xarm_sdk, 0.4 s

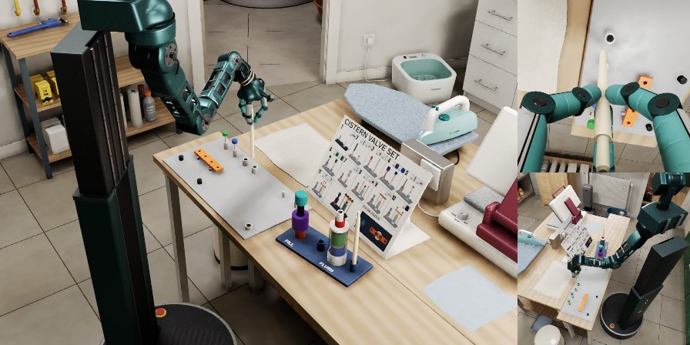R 259 437 218, 0 0 -100, -90 -44 0, 7, tips 0 -12 152, 9 5 152, -11 7 151. Base. Camera 620 -1556 1431, -14 80 -58, 99 16 -1
arm.set_servo_cartesian([259.4, 437.3, 218.1, 179.8, 0.0, -63.9])
arm.set_gripper_position(42)
arm.move_thumb(0.0, -11.9, 151.6)
arm.move_index(9.3, 5.4, 151.7)
arm.move_middle(-11.5, 6.6, 151.3)
base.move(0.0, 0.0, 0.0)

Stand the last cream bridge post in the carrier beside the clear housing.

arm.set_servo_cartesian([348.7, 365.2, 238.0, 179.7, -0.2, -84.0])
arm.set_gripper_position(0)
arm.move_thumb(0.0, -0.9, 145.6)
arm.move_index(-5.5, -2.5, 142.8)
arm.move_middle(2.5, -1.4, 142.3)
